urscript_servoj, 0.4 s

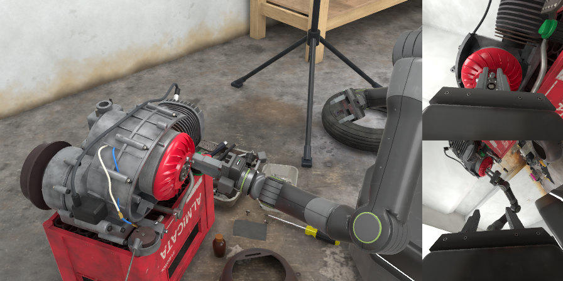R joints 26 3 37 102 -105 -165, 456 -36 315, -21 95 23, -67 3 -74, 58. L joints -20 35 97 -96 -38 49, 436 549 409, 85 49 19, 24 -3 -97, 19. Torso joints 229. Camera -332 1044 1117, 67 -47 -58, -60 -80 -4
servoj([0.4456, 0.0553, 0.6499, 1.7824, -1.8340, -2.8842]) # right
rq_move(120) # right
servoj([-0.3499, 0.6071, 1.6897, -1.6708, -0.6623, 0.8632]) # left
rq_move(210) # left
set_torso([0.229])

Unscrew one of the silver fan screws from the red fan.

servoj([0.4458, 0.0557, 0.6489, 1.7825, -1.8339, -2.8846]) # right
servoj([-0.3471, 0.6045, 1.6717, -1.6945, -0.6541, 0.2940]) # left
rq_move(241) # left
